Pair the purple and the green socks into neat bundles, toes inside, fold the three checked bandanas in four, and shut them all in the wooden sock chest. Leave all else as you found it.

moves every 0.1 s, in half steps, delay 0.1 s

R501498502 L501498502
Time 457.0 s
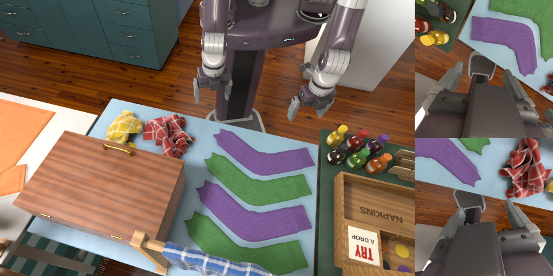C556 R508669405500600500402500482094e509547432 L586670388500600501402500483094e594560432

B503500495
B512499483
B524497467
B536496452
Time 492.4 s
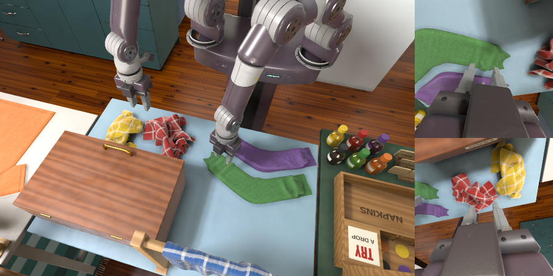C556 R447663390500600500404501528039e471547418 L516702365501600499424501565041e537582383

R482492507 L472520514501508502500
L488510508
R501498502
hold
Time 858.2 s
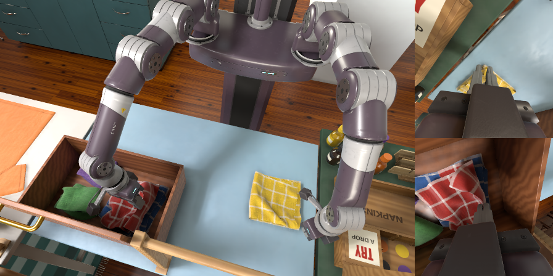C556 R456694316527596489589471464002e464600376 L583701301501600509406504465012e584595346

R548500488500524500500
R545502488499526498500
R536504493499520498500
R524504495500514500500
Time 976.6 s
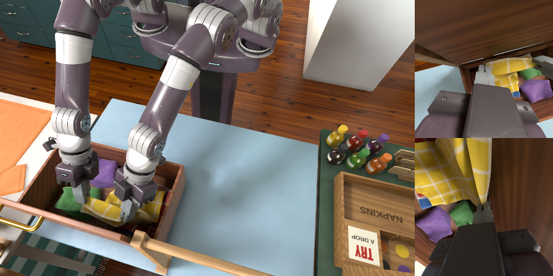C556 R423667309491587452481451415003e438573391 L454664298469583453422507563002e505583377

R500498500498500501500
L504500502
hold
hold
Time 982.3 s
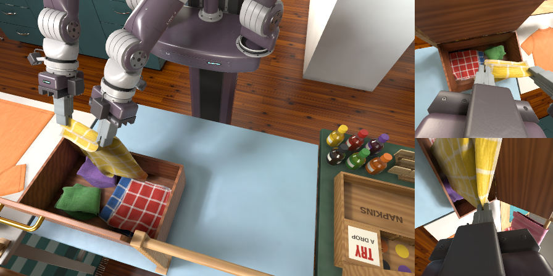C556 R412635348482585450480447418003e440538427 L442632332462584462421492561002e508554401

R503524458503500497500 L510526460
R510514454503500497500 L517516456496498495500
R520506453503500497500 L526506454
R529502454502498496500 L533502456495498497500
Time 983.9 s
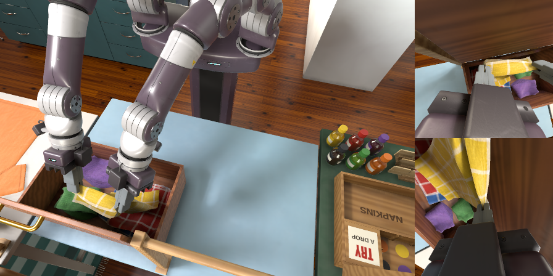C556 R424655310491588453477452415003e439565395 L455652299469583454419503559002e507575379

R498550489496500501500 L503550495
R499546493 L503546497
R499532498 L503534500
R500520500 L504522502
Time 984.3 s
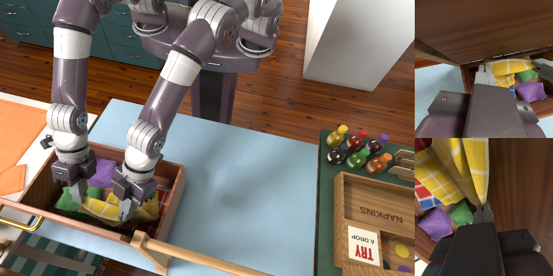C556 R423664308491587451477451416003e439571392 L455661297469583453419503559002e506580378

hold
L504502502
hold
hold
hold
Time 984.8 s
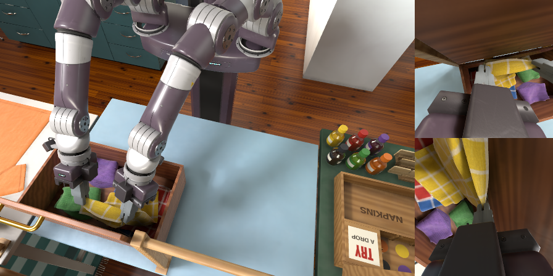C556 R423666308491587451477450416003e438573391 L454663297469583453419503559002e505582377

hold
R501492504 L504492505
R501482507 L504484507
R503468513 L506472513
R504456517 L507460518502500499500
R507450520 L509452519
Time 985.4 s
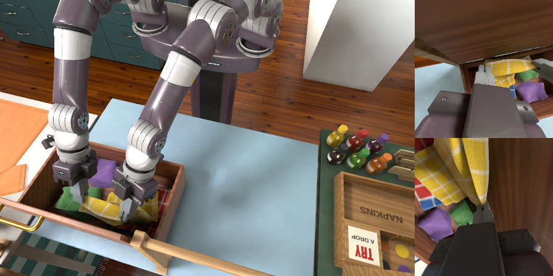C556 R424661310491587451477450416003e439568394 L455659299469583453419503559002e506577379

R506448522 L508448522503500497500
R507448523 L510450523
R507448526 L510450523
R508450527 L510452526
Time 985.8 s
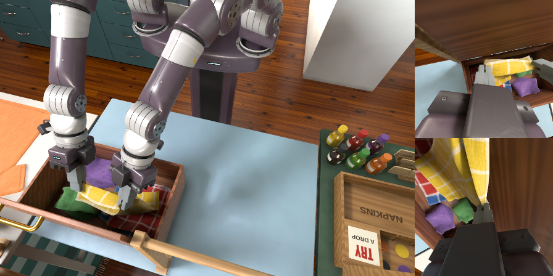C556 R425653313491587451477450416003e440562398 L456650302469583454419503559002e508571382

R506452529 L508452527
R505452530498500501500 L508452527503500500500
R505452533 L506454529
R505454536498500501500 L505456530501500502500
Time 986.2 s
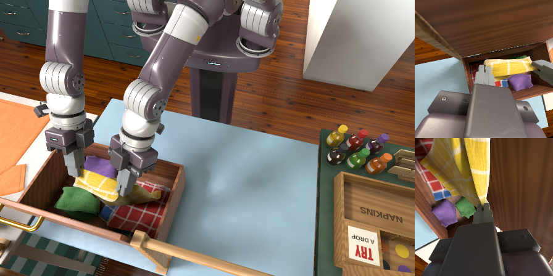C556 R426642320490586450478449417003e442551407 L457639308469584455419502559002e510561388

R503456537497500503500 L505456533
R502458538 L503458534
R500458540498502501500 L502460536501500502500
R497460542498502501500 L499462535
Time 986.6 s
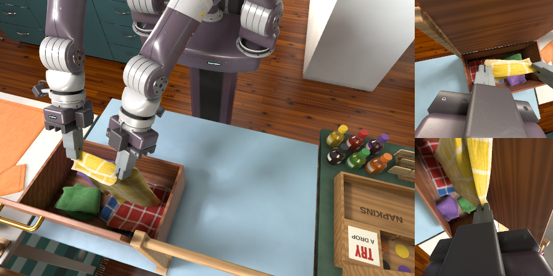C556 R426633327490585448478448418003e443544415 L457631315468583455419501559002e513555394

R494462542 L495462534501502502500
R490464543498500504500 L489464533501502502500
R484466543 L485466534503502503500
R480470544501502504500 L482472537503502503500
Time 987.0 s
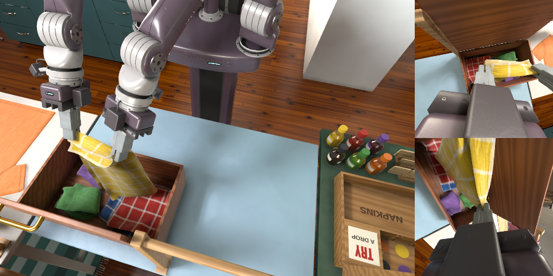C556 R424626336488584447479446419003e444538425 L454623321466583456420499560002e514550399

R476474545501502504500 L477474538501500504500
R474480546501502507500 L475480538501500504500
R471488549502502506500 L473488539504502505500
R468496549502502506500 L472496538504502505500
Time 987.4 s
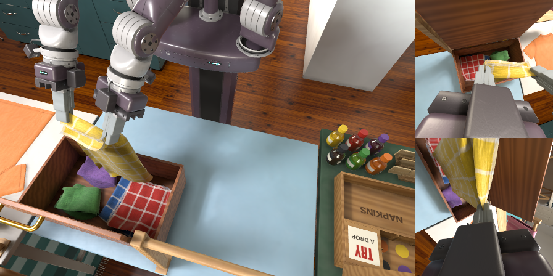C556 R419621345485584447480445419003e444535433 L449619329463583458421495561002e514548403

R466502546504502507500 L469502538504502505500
R464508544504504507500 L468508536504502505500
R468516539504504507500 L469516532
R477530523 L482530516503500500500
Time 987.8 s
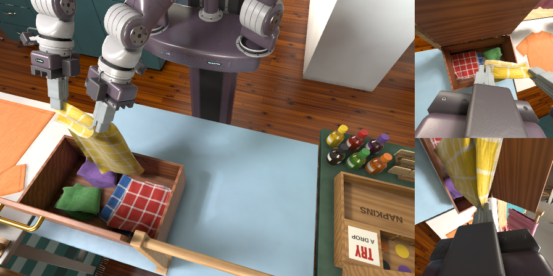C556 R412623354481584449480446418003e443534437 L441620337459583461422491562002e511549405

R489544502 L496544501503500497500
R495550488 L502550487
R497548481502500499500 L504548480500498497500
R499544477503500497500 L505542475500498497500
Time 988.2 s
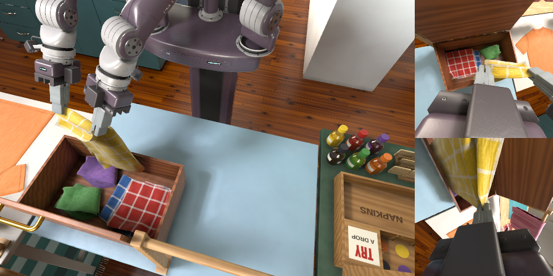C556 R410632353480584450481446418003e440537430 L439630336460584463422490562002e507553402

R501538470503500497500 L509538471499498496500
R511528464503500497500 L518530466
R520518462502498496500 L528520462496498495500
R532510464500498494500 L539510463496498495500
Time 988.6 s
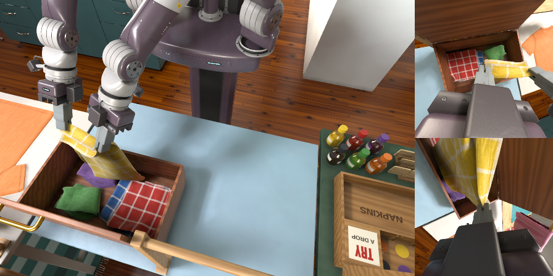C556 R411639347482586451480448417003e438541423 L440637331462585463421492561002e506557398

R542506469e502506485 L548506469495498494500e516510488
R548502469499500496500e513508475 L552502471495498494500
R549502471499498496500e513508475 L554502471495498494500
R548502469499498493500e514510477 L553502470496496495500
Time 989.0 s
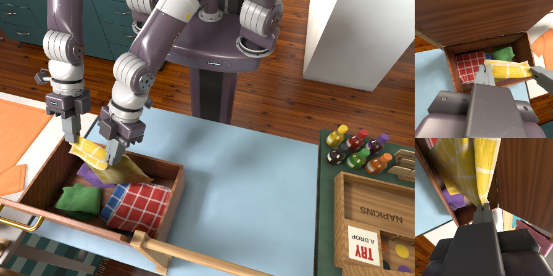C556 R419641340486586451479449416003e440544417 L448639324465585460421496561002e508559395

R545506466e513516475 L550508469496496495500
R543508468500498494500e515518474 L549510468495498494500
R541510467500498494500e513520473 L546512468496498493500
R534516465e509524468 L539516466498498494500
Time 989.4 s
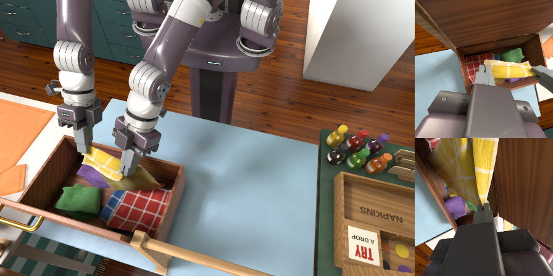C556 R429643332491587451477451416003e443547411 L459641317469585457420500560002e513559392

R524520463500500497500e507530465 L528522465496498495500
R503524463502500499500e498534464 L508526464
R484526463e490536464 L488526462
R473526465e485536465 L477526464497500500500
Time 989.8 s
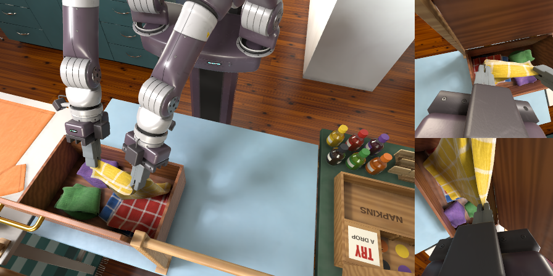C556 R432648324493588452477452415003e443554404 L462646309471585456419503559002e511565386

R468526467500500503500e485538468 L474528467
R471528470e487540469 L476530473
R475532471498502504500e487542469 L482532476497500503500
R478536472e488544471 L484536479
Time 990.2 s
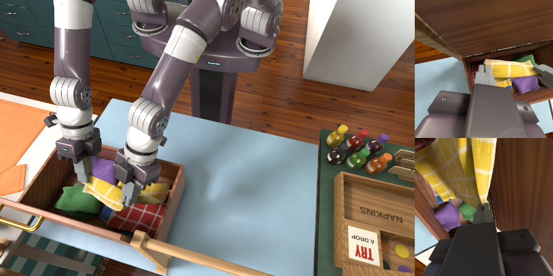C556 R426655317492588453477452415003e440562398 L456652303470584455419503559002e507574381

R482538473e489546472 L488540484
R486540478e490546474 L492542488497500500500
R490538482497500503500e490540479 L495538491496500501500
R492528488e496532483 L499530496
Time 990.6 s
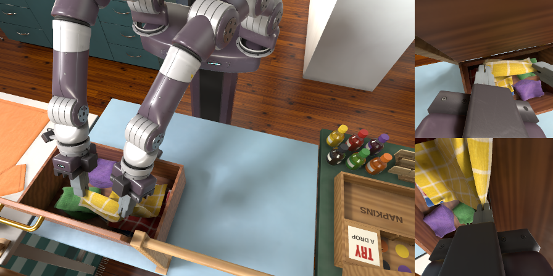C556 R423664311491587452477452416003e438570393 L454661299469583454419503559002e505582378

R496518493e496522490 L502520499
Re499514493
L504502502
hold
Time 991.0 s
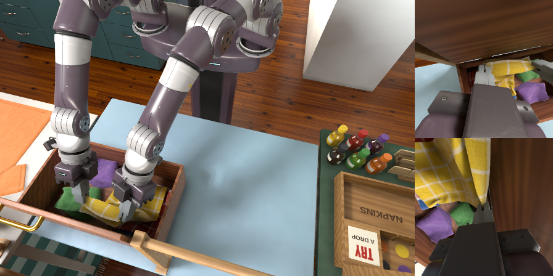C556 R422667310490587451478451416003e438573391 L453665298469583453419503559002e505584377

hold
hold
R504490505501498502500 L505490506
R506480510504496502500 L509480511
R510464518510494502500 L513464518
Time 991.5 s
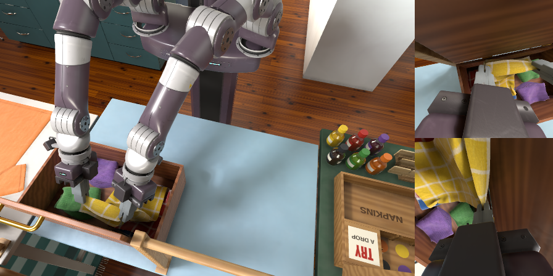C556 R422667310490587452478451416003e438572391 L453664299469583453419503559002e505583378

R514454528514492501500 L516452528503500497500
R516448534517488501500 L519446537505500496500
R514450538520486501500 L518446542506500498500
R514452541521486503500 L518450545507500496500
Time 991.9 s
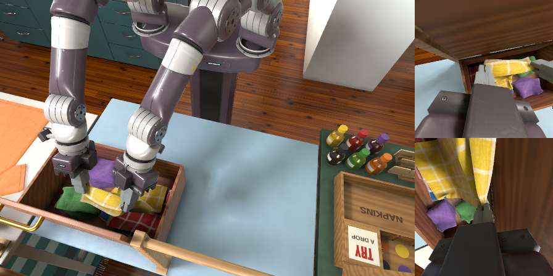C556 R425658316493592461485460410003e439564396 L456654305469584455419503559002e508571383

R515452545523484502500 L518454548510500494500
R515456548523484502500 L518458551513500491500
R512462545520484501500 L518464551513500491500
R509472535514488501500 L514474541512500492500
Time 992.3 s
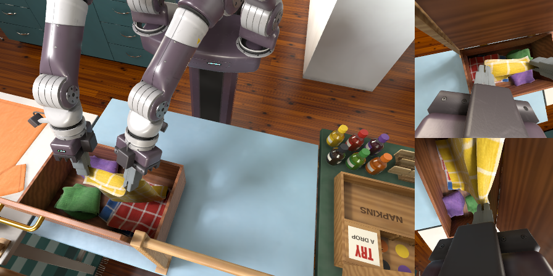C556 R427650324495596472495472404003e440559399 L458646313472587460420501559002e510564388

R505484524510492499500 L511484528509500495500
R503494513 L507492515
R501496504 L505496506
R500496503501500502500
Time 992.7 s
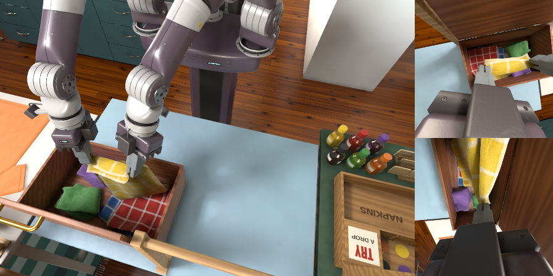C556 R428646329497598479501479402003e441556401 L460642319474590465420500560002e511560391

hold
hold
R501498502
hold
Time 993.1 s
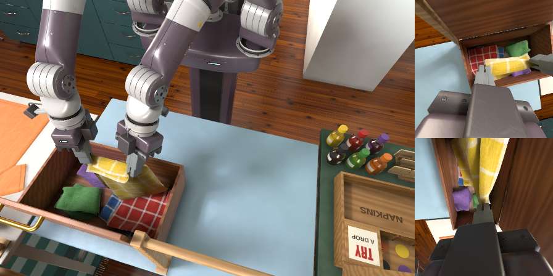C556 R428646329497598480501480402003e441556401 L460642319474590465420500560002e511560391

hold
hold
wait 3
R501496507500498503500 L505496506
R502494511498494504500 L506494513
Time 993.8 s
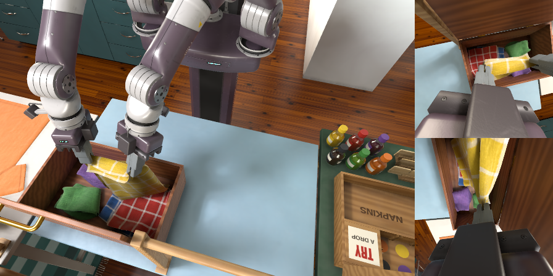C556 R429646329496598480501480402003e441556402 L460642319474590465420500560002e511560391

R506490519498488504500 L508488522498500501500
R508486525498484504500 L511484528
R509486529497482505500 L513484534498500501500
R509486532497480505500 L513484534497500503500
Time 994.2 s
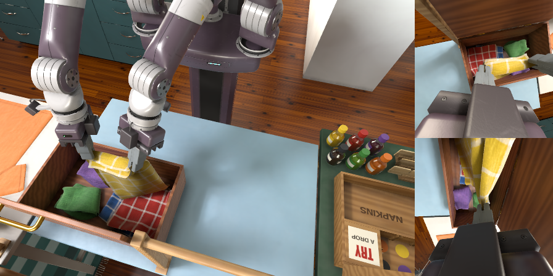C556 R430644333496597478511478403003e442552406 L461640324473590465420500559002e513556396

R508486530498480507500 L512484535
R506486529498482507500 L512484532498500501500
R506490522498486504500 L511488525498500501500
R505492515498492504500 L509492516
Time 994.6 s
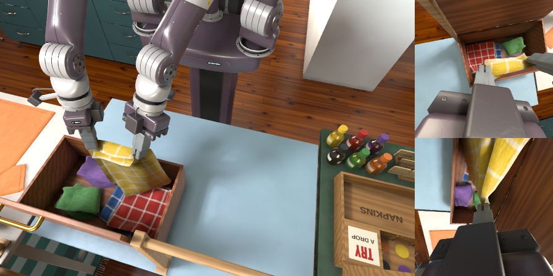C556 R431642338496597475523477405003e443548410 L462638330472588463420499559002e516552400

R501496507500496503500
hold
hold
hold
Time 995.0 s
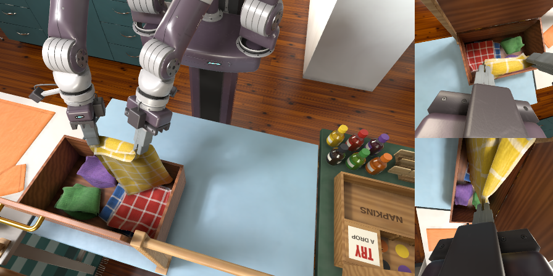C556 R431642340496597474527477407003e443547411 L463637331471588463420499560002e516551401

hold
hold
hold
hold
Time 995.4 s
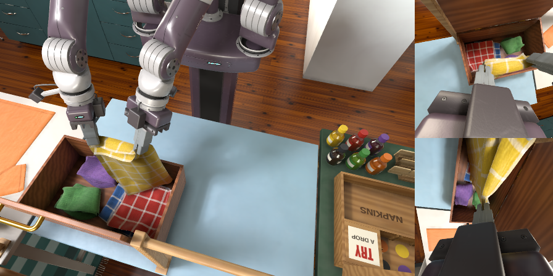C556 R431642340496597475527477407003e443546412 L463637331471588463420499560002e516551401

hold
hold
R499500498498502501500 L502500496
R498502491497506500500 L501504489
R493508480496512498500 L497510476499500498500
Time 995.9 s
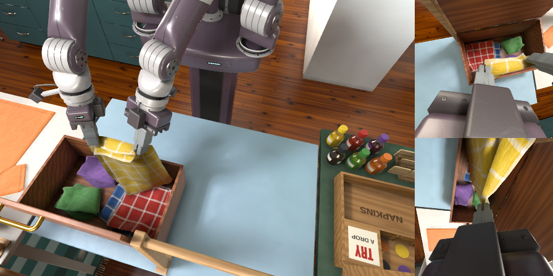C556 R431642339496596474526476406003e443547411 L463637331471588463420499560002e516552400

R491514471495518497500 L495516464
R490520464492522497500 L493522458497500497500
R490522461489522496500 L492524457
R489524460489522496500 L490524455496498498500
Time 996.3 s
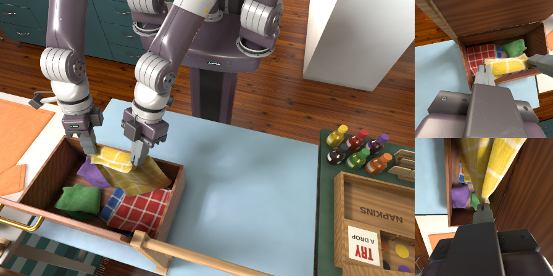C556 R430645334495596471515472405003e442550407 L461641324472588463420500560002e513556396

R489526460489522496500 L492528454496498501500
R489528460486522496500 L492530454494500502500
R487532458485520495500 L492534454490500504500
R487536458486518496500 L490538455490498504500
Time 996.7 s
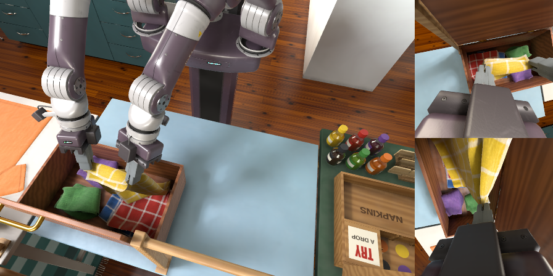C556 R427652324493593463497463407003e440558400 L458648313471587460420501559002e509566387

R489538460486518496500 L490540458491498502500
R491542463486516496500 L491542460493500501500
R491544465487514498500 L493546464494500502500
R492544470487512498500 L494546468494500502500
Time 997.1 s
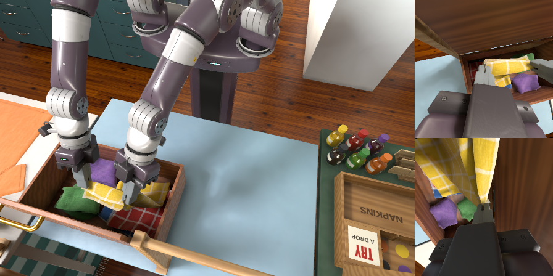C556 R425661315492590456484456412003e439567394 L456657304470584455419503559002e507576381

R493540474490510498500 L496544474
R494530481492508499500 L498532483
R498520489494504500500 L501520489
R499508496 L502508496
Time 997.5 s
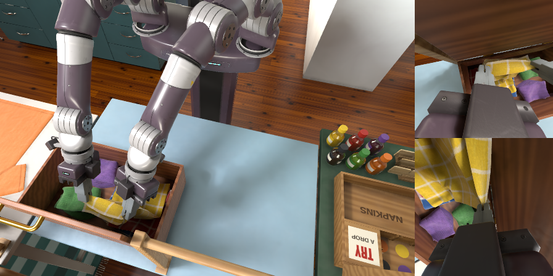C556 R423669310490587452478451415003e439573391 L455665299470583454419503559002e505582378

R500500500
hold
hold
hold
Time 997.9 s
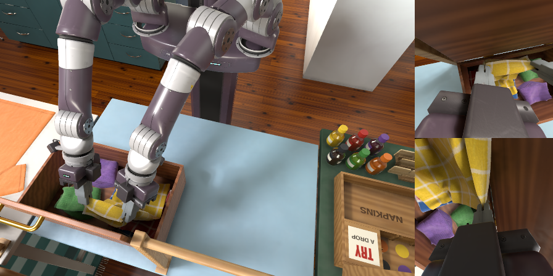C556 R423670310491587451478450416003e438574391 L454666299469583454419503559002e505584377

hold
R502492499 L503496500497500500500
R500486497497502500500 L503494500
R498478494496502501500 L503490500
R498472491 L503486500
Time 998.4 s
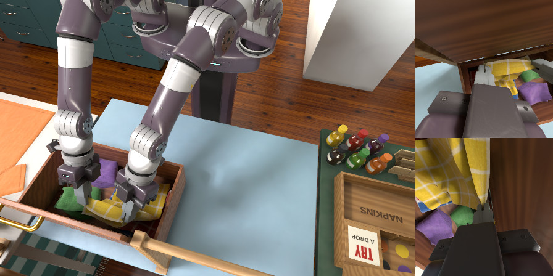C556 R423668309490586450477449417003e438574391 L454665298469583453419504559002e505583377

R499470490497500503500 L503484500498498501500
R498470491496500501500 L503486500
R499474493 L503488500
R499480496 L503492500
